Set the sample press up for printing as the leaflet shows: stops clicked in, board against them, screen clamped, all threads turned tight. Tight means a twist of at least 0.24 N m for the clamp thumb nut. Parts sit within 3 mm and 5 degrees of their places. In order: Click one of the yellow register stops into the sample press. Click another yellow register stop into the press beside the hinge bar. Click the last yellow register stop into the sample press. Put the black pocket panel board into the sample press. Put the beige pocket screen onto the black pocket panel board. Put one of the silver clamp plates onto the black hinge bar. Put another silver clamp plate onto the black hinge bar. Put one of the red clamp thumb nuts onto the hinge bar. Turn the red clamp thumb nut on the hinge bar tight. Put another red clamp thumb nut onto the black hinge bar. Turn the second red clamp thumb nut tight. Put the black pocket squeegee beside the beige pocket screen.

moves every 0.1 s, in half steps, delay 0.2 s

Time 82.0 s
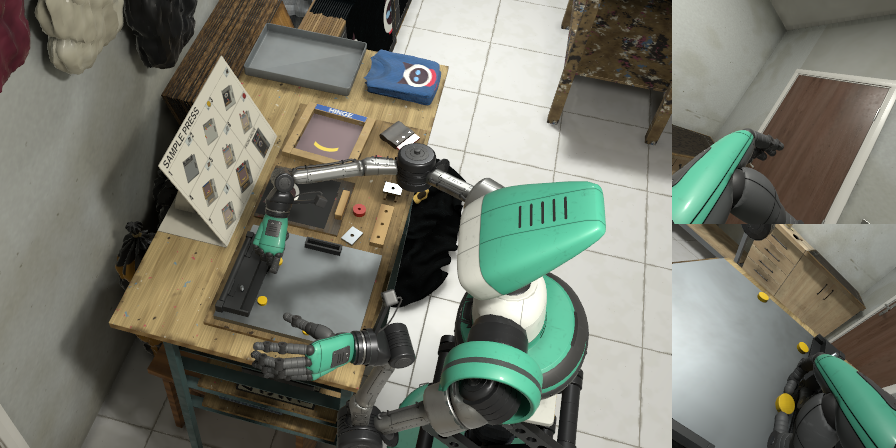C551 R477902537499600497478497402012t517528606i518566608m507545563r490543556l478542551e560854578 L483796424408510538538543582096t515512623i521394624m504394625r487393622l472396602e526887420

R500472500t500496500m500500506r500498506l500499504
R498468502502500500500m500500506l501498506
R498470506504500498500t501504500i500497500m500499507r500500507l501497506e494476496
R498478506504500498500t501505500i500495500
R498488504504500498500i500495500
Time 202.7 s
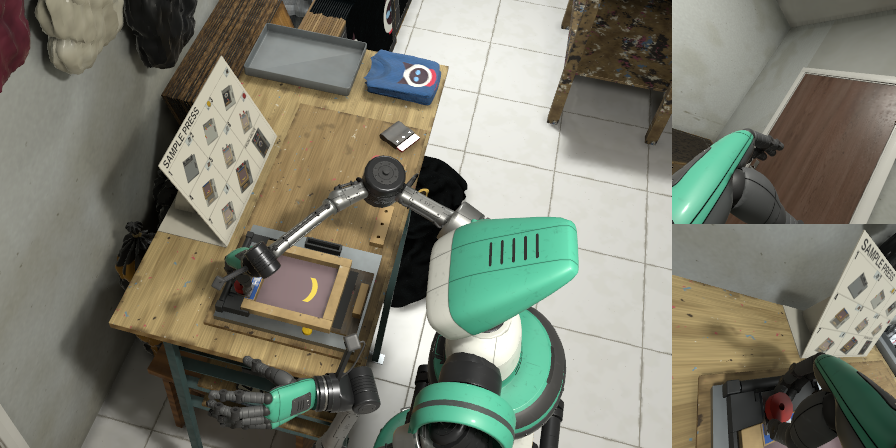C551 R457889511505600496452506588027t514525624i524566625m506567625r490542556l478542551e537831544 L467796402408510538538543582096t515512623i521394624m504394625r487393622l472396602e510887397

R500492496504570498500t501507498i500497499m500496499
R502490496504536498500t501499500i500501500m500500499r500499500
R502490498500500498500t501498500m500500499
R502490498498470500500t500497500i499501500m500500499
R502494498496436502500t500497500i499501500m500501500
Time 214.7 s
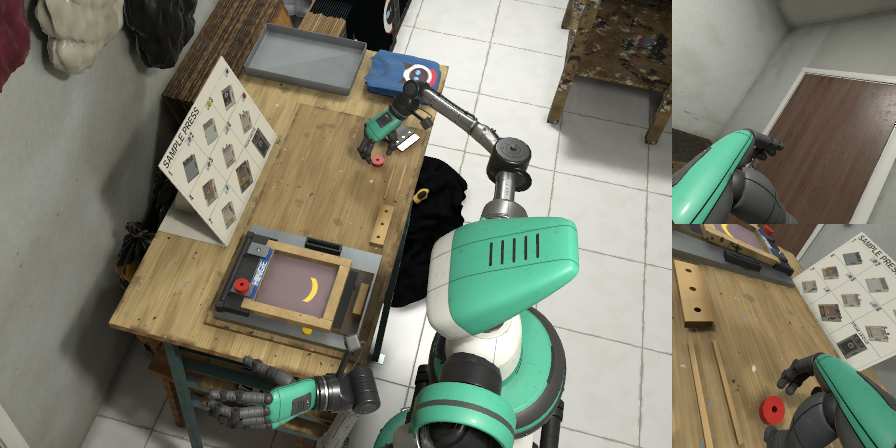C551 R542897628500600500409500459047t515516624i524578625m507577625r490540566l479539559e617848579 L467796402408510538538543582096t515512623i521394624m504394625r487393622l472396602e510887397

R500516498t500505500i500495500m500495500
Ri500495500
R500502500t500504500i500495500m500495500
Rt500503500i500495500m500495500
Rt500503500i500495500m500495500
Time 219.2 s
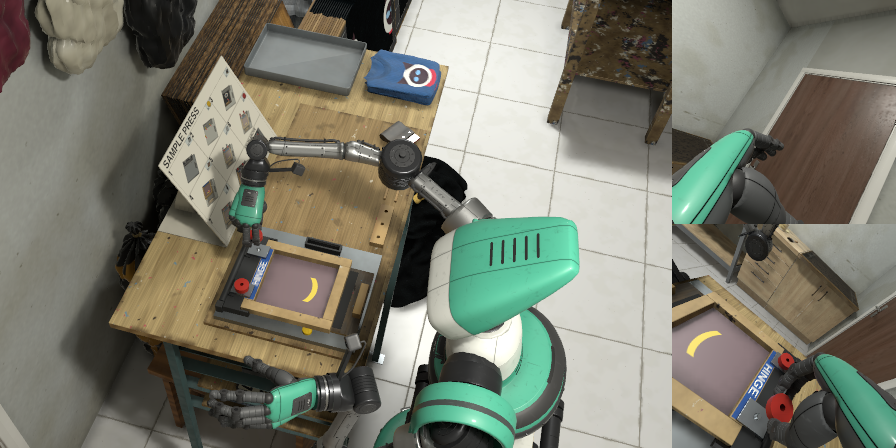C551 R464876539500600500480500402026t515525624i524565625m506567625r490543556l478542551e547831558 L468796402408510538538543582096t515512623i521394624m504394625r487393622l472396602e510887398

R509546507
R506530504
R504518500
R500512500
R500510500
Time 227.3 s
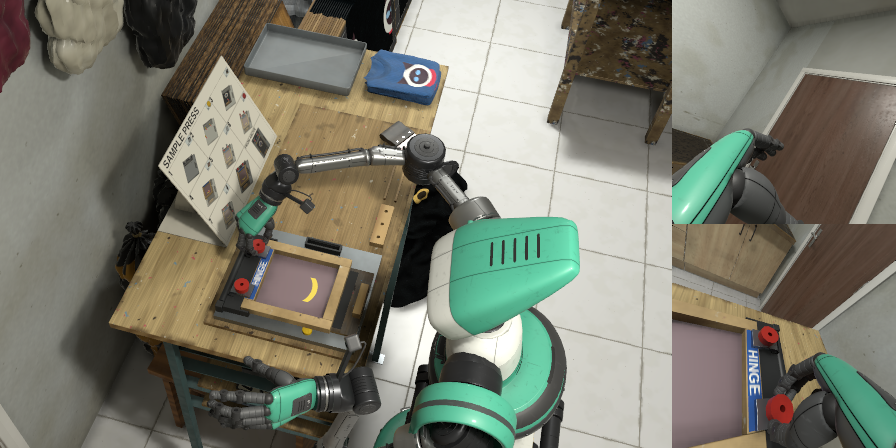C551 R465887540500600501419500441026t514524624i524564625m506566625r490540561l479540555e564839572 L467796401408510538538543582096t515512623i521394624m504394625r487393622l472396602e511887397

R500498498498594502500t505528491r500501498l500501498e489486493
R500498498500596500500
R500498498500602500500
R500496498500610502500t506527491r499501499l500501499
R500496498500614502500e423484444
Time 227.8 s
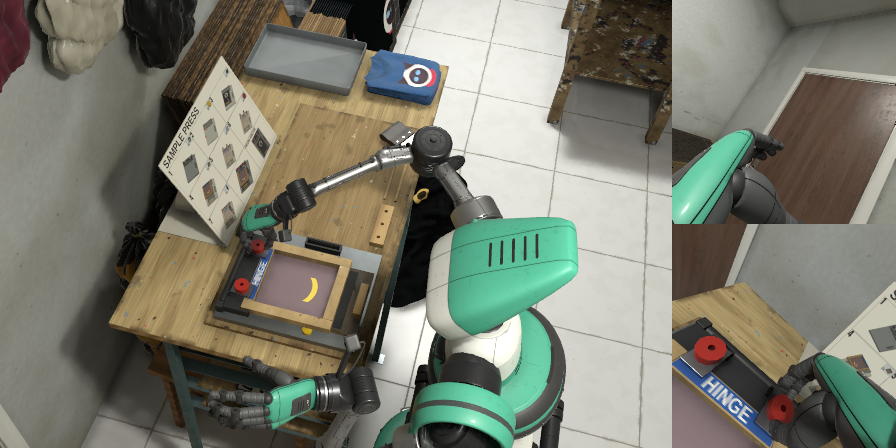C551 R464887540499600499401499514025t513525624i524563626m505567625r491541558l479541552e565834572 L467796402408510538538543582096t515512623i521394624m504394625r487393622l472396602e510887398

R500496498500616500500e418480430
R500496498502616500500r500501499e419482420
R500494498502614500500
R500494498500614500500e427508412
R500496498500614500500e436500403
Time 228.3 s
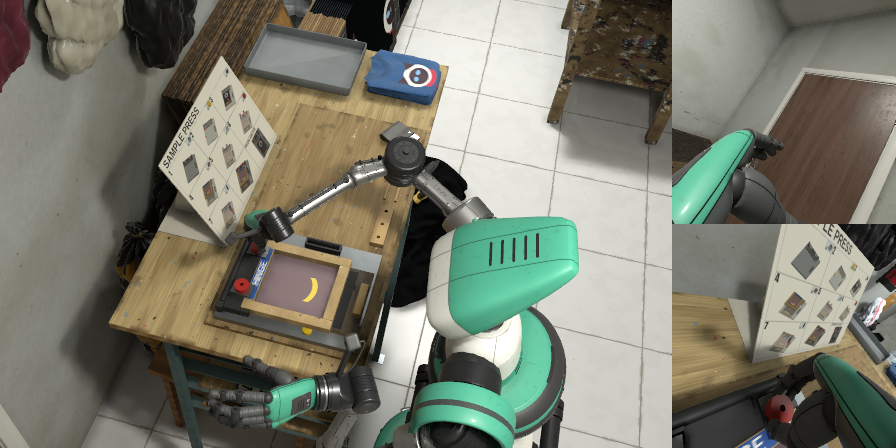C551 R464888540499600499469500595025t514525624i524564626m505567625r490542557l478542551e547830558 L467796402408510538538543582096t515512623i521394624m504394625r487393622l472396602e510887398

R502494498500606500500e442498400
R500492498500596500500
R500492498500576500500t502514496i498492497m500492497e463520415
R500490498500550500500t501500500i500499500m500499500e479506433
R500488496500516502500t500499500i500501500m500501500e494490470 Le500500500
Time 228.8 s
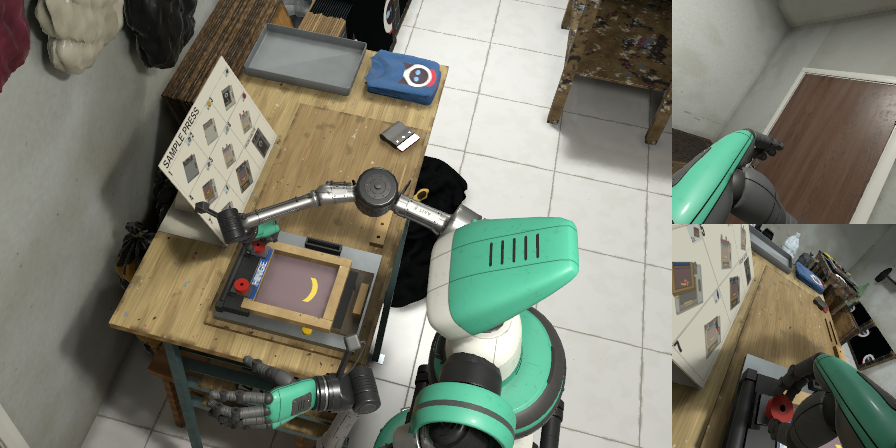C551 R464888540499600500561500579025t514525624i524564626m505567625r490543556l478542551e532832535 L467796402408510538538543582096t515512623i521394624m504394625r487393622l472396602e510887398

R500486496500484502500t500499500i500501500m500501500e507474511
R500488498500452500500t500498500i500501500m500501500e521452536
R502496498500424498500t500497500i500502499m500501499
R500500498500404498500t501492500i500511499m500507499r500500503l501498502
R498496498500394498500i499511499m501506499r500499504l500499503
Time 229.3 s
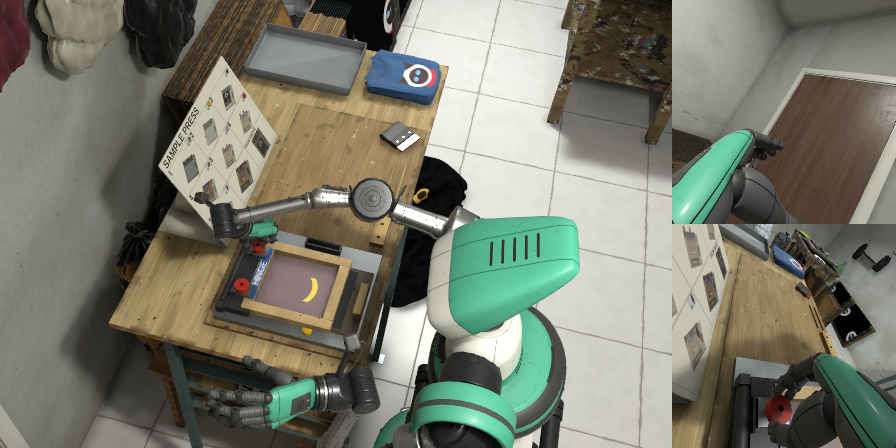C551 R464886540499600500565501576030t514523624i525567626m505570626r490543556l478542551e531828530 L467796401408510538538543582096t515512623i521394624m504394625r487393622l472396602e511887397

R502502496500390498500t501497500i499507500m501504500r500498507l501498506
R504500496500390498500i499501500l500499504
R504500496502390498500r500501503
R504500498502390498500i500499500r500500502l500500502
R504502498500390498500t500501500r500500502
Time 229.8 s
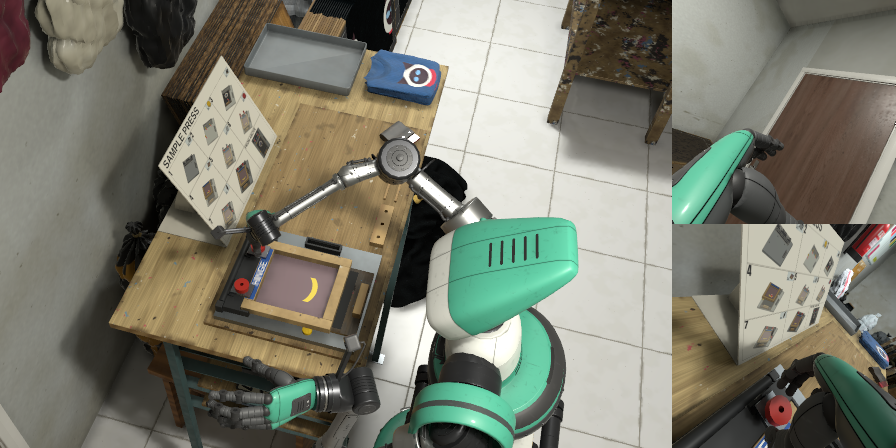C551 R464886540500600500475500597045t515517624i524577625m506576625r490541563l479540556e546817550 L467796401408510538538543582096t515512623i521394624m504394625r487393622l472396602e510887398

R504502500498390500500r500499502l500500502e574524566
R502500500498392500500
R502498502500402500500
R502502502500412500500l501499501
R500502502500416500500
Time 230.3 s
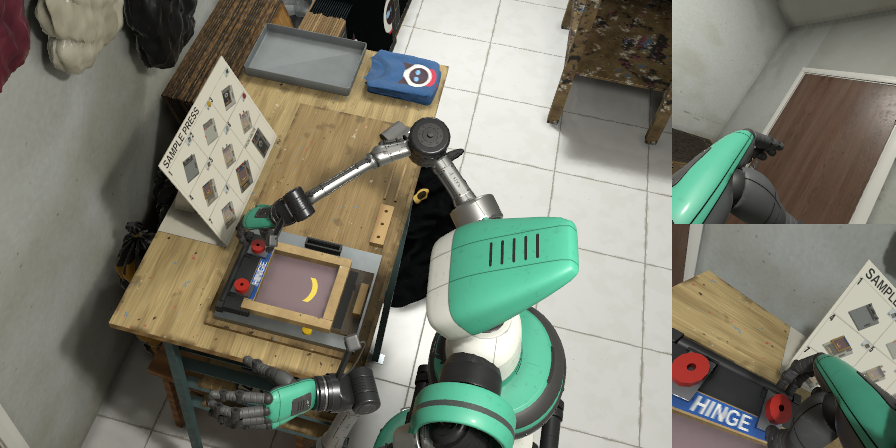C551 R465886539500600500405500530043t515518624i524576625m506576625r490541566l478540559e564822568 L467796402408510538538543582096t515512623i521394624m504394625r487393622l472396602e510887397

R498502502500416498500e499550512 Le500500502
R500502502500414498500e482568505
R502504504498406496500e463570493
R502504504498398496500t500502500i500498500m500497500
R500502500500392496500t500505500i500495500m500495500
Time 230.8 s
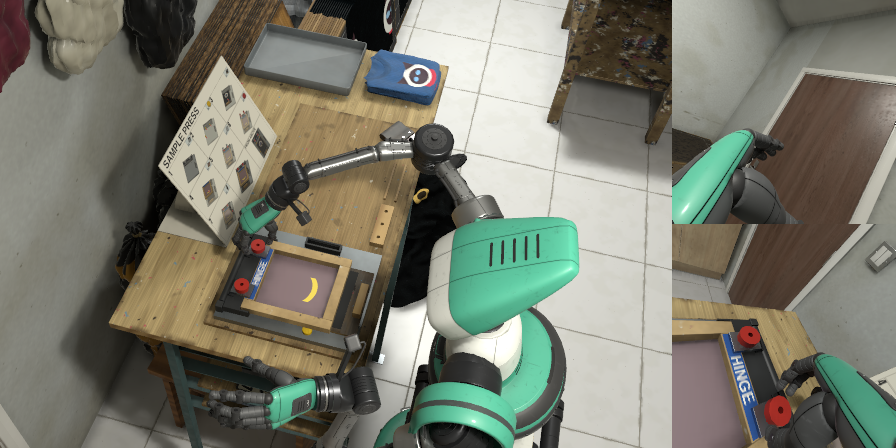C551 R465886539499600501412500452043t515518624i524576625m506576625r490540566l479539560e566834573 L467796401408510538538543582096t515512623i521394624m504394625r487393622l472396602e510887398

R500500498500398498500m500495500
R500504496498434498500t500504500i500495500m500495500
R502508498500474498500t500503500i500495500m500495500
Rt500499500i500495500m500495500
R502504500500500498500i500495500m500495500
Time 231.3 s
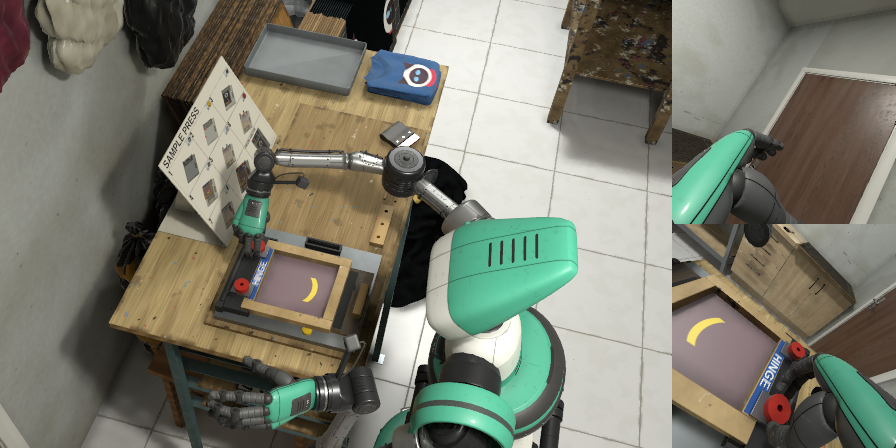C551 R465886540498600500477499403034t515522624i524571625m506570625r490540566l479539560e550843562 L467796401408510538538543582096t515512623i521394624m504394625r487393622l472396602e510887398

Rt501505499i500498499m500498499
Rt502517496i499495498m500494497r500500498l500500498
R502502502500508500500t503527492i498491497m500490495r500500497
R502502502500546500500t503529491i498488497m499488495l501500497e541490535
R500500500500588500500m499487496r500500497
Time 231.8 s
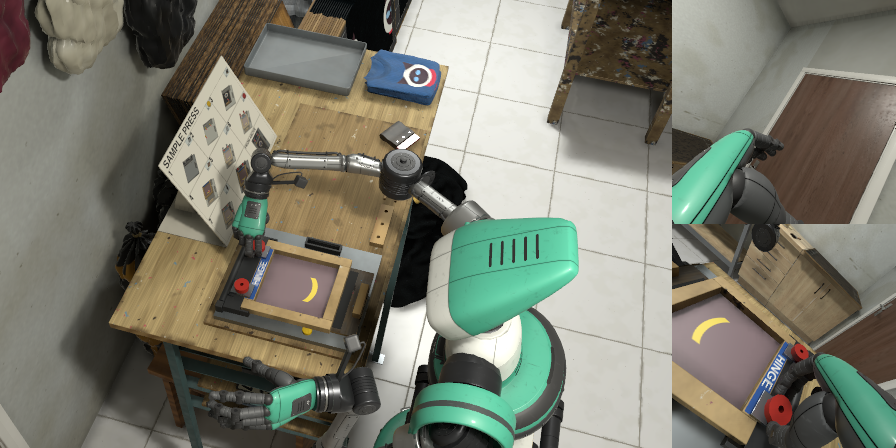C551 R465887540499600500480500402029t515523624i524566625m506567625r490540565l479539559e549843561 L467796401408510538538543582096t515512623i521394624m504394625r487393622l472396602e510887398

R502500498498604502500r500500497l501501497
R502500498498602504500t503526492i498487496m500487495r500500497
R500500498498596502500m500486495r500500497l500500498e546468522
R500500498498592502500r500500497l500500498
R500500496498590502500
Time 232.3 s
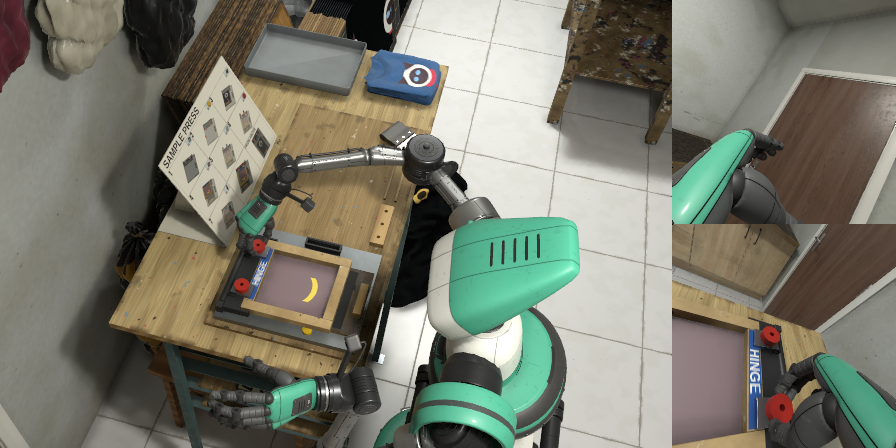C551 R465887540500600501427500431027t514525624i524567625m505568625r490540561l479539555e564840572 L468796401408510538538543582096t515512623i521394624m504394625r487393622l472396602e510887398

R500500496498590502500
R500498496498594502500r499501498l500501498e479490488
R500498496500600502500
R498498498500608500500
R498498498500614500500m500485494r500502499l500501499e428480448
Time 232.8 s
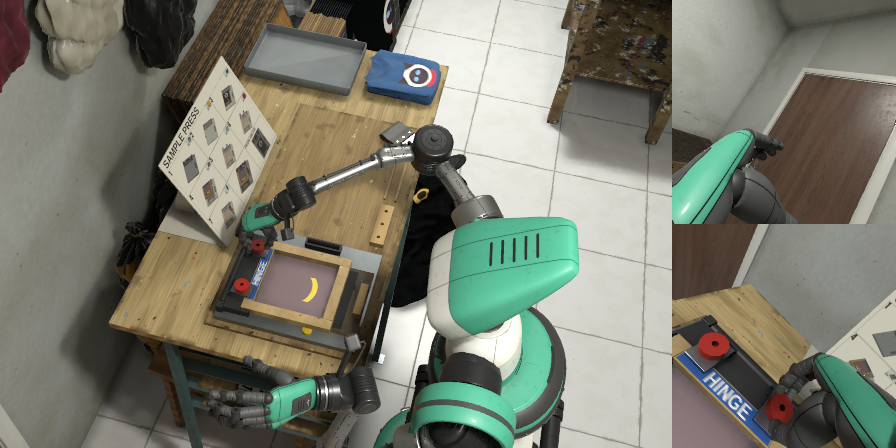C551 R465887540499600499401500517027t513525624i523567625m505568625r490540558l479540552e566833572 L467796402408510538538543582096t515512623i521394624m504394625r487393622l472396602e510887398

R498496498500616502500
R498496498502614502500e422484426
R498496498500614502500
R498494498500616502500e427506414
R500496500500616500500e432508407
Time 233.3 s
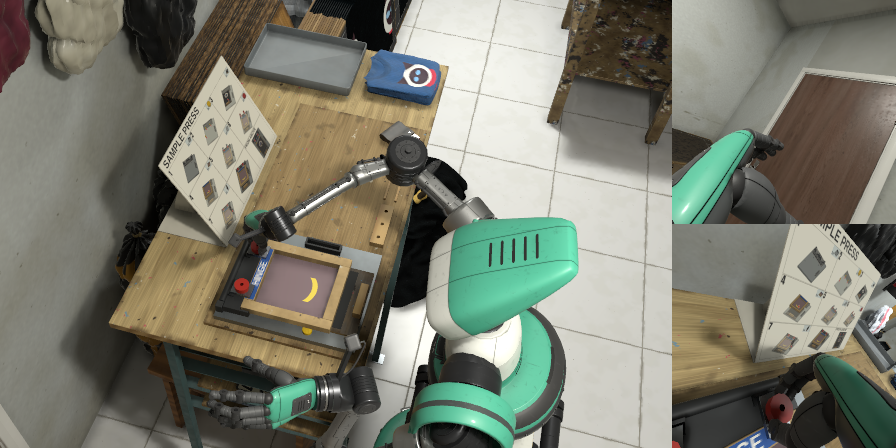C551 R464888540499600499463500593027t514525624i523567625m505568625r490542556l478541551e549830559 L467796402408510538538543582096t515512623i521394624m504394625r487393622l472396602e510887398

R500494500500610500500e442504404
R498494500502602502500
R500494500502586502500t503516496i499492498m500491497e459516409
R500492498500556502500t501503500i500499500m500498500e474502428
R498488498t500499500i500501500m500501500e489492461
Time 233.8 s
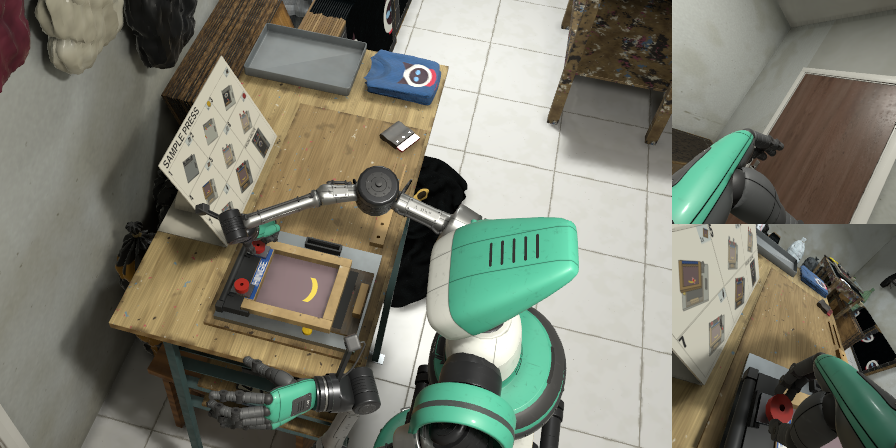C551 R465888540500600499551501586027t513525624i523567625m505568625r490543556l478541551e532833536 L467796401408510538538543582096t515512623i521394624m504394625r487393622l472396602e510887398

R498488498500490502500t500499500i500501500m500501500e502476500
R498490498500460500500t501498499i500501499m500501499
R500494500500430498500t501497500i500502500m500501499
R500498500500408498500t501494500i500506500m500505499r500499502l500499501
R502498498500396500500m501505500r500499504l500499503e554442572
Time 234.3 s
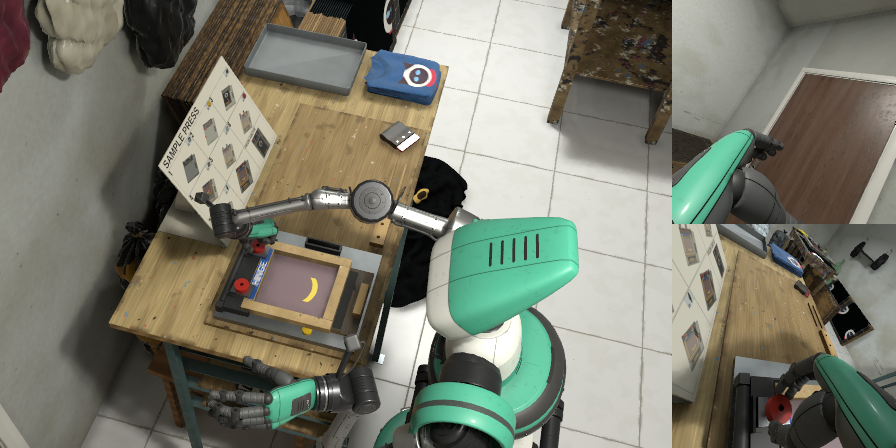C551 R464887540499600500567501574032t513523624i524569625m505571626r490543556l478541551e531829530 L467796401408510538538543582096t515512623i521394624m504394625r487393622l472396602e510887398

R502500496502390498500i500504500r500497505l501498506
R504502496502390498500t501499500i500502500r500499506l500500504e567480583
R504502496500390498500t501500501l500500502
R502500498500390498500r500501503l500500502
R502500498500390498500r500500502
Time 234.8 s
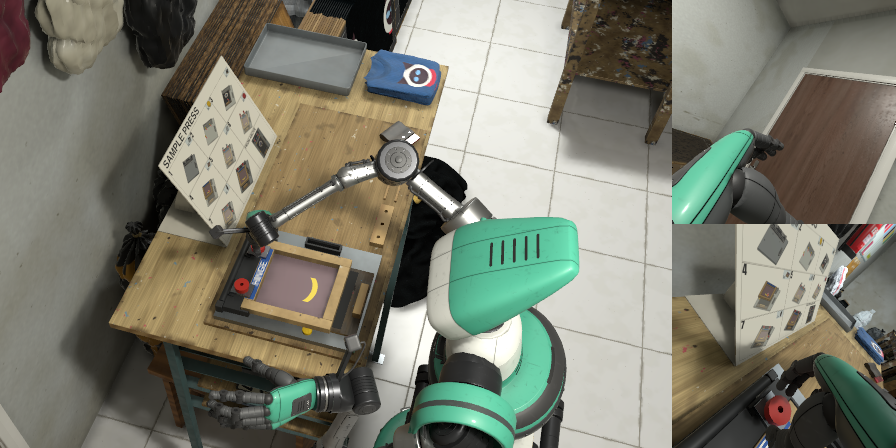C551 R464887540500600501479499598043t514518624i524575625m506576625r490540561l478540556e545818549 L467796401408510538538543582096t515512623i521394624m504394625r487393622l472396602e510887398

R504500498500390500500r500500502e574522566
R504500498498392500500l500500502
R502502500498400500500r500500501
R500502502500410500500l501500501e530532528
R500502504500416500500
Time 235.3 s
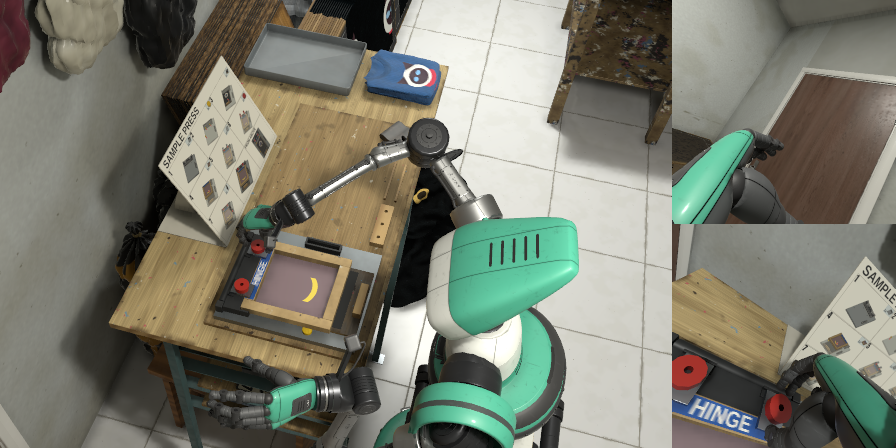C551 R465886539500600501406500534043t515518625i524576625m506576625r490540565l478540558e564822568 L467796401408510538538543582096t515512623i521394624m504394625r487393622l472396602e510887398

R500500502498416498500e503546514
R500500502498416498500e487566507 Le502500498
R500502502500410498500e468572497
R500502504500404498500t500502500i500499500m500499500
R502508502500396496500t500506500i500495500m500495500
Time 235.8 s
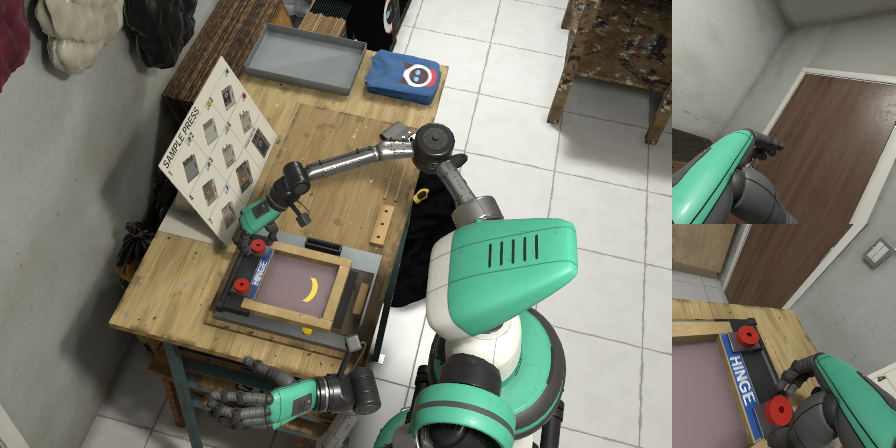C551 R465886539499600501411500455043t515518625i524576625m506576625r490540566l479540559e567834573 L467796401408510538538543582096t515512623i521394624m504394625r487393622l472396602e510887398

R500500500500392496500
R500502498500422498500t500505500i500495500m500495500
R500506498500464498500t500502500i500495500m500495500
R502506498t500501499i500495500m500495500
Ri500495500m500495500
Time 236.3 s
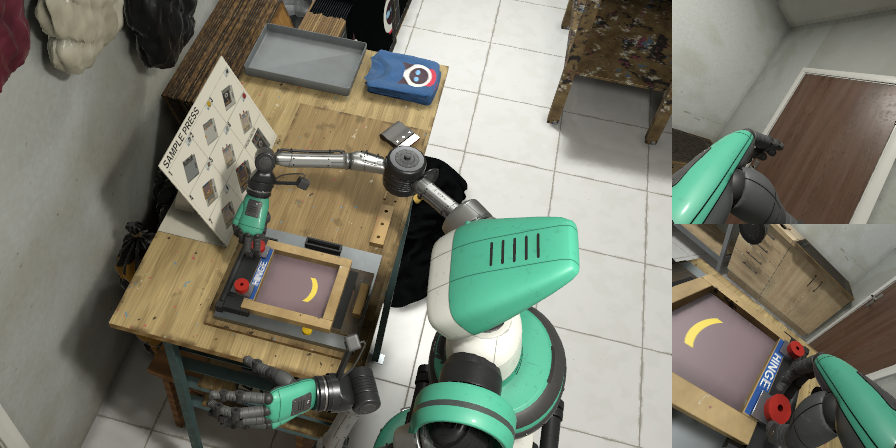C551 R465887540499600500476500403034t515522625i524571625m506571625r490540566l479540559e550842563 L467796401408510538538543582096t515512623i521394624m504394625r487393622l472396602e511887397

Ri500495500m500500499
Rt501510498i499497499m500497498
R502502502500502500500t502522495i499494498m500492497r500500497l500500498
R502502502500534500500t503527493i498491497m500490497
R500500500500578502500t503522494i499491497m500491497r500500497l501500497e569488555
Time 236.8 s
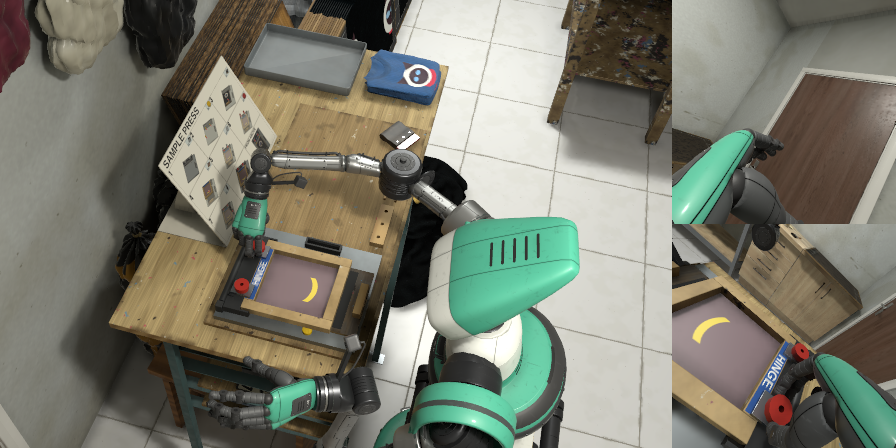C551 R465887540499600500480500402030t515521624i524565626m506567625r490540566l479540559e549843561 L467796401408510538538543582096t515512623i521394624m504394625r487393622l472396602e511887397

R500500498498602502500t503524493i499489496m499489496r500500497
R502500498496604502500t503526492i498488496m499488496r500500497l501500498
R502500496498598504500t504528491i498487496m499487495r500500497l500500498e559470529
R500500496498592504500r500500497l500500498
R500498496498588502500l500500498
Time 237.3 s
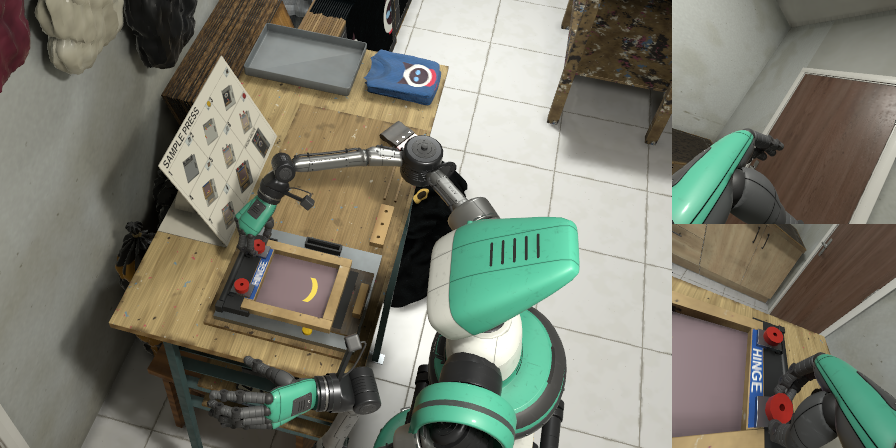C551 R465887540500600500425500434027t513525624i524566625m506567625r490540561l479540555e563840572 L468796402408510538538543582096t515512623i521394624m504394625r487393622l472396602e510887397

R500498496498590502500t506527491r500501497l500501498
R500498496498594502500
R500498496498598502500
R498498496500606502500i498486496m500486495r499501499l500501499
R498496496500612502500
